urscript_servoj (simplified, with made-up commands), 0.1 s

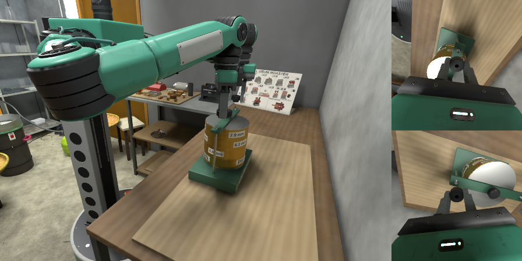R joints 85 48 -73 106 -90 104 -134, 568 -245 276, 0 0 -100, -20 98 0, 29. L joints 88 8 -78 81 -94 102 159, 601 -59 274, 0 0 -100, 100 -7 0, 31. Torso joints 680. Base. Camera 610 -815 467, -19 89 -41, 98 22 3
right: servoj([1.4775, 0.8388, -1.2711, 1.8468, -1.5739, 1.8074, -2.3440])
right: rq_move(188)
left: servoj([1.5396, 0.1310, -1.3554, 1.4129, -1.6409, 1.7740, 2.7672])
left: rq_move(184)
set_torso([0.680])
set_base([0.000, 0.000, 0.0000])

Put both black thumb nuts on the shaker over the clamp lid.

right: servoj([1.4759, 0.8412, -1.2709, 1.8531, -1.5738, 1.8064, -2.3403])
right: rq_move(211)
left: servoj([1.5378, 0.1372, -1.3544, 1.4189, -1.6422, 1.7709, 2.7665])
left: rq_move(255)
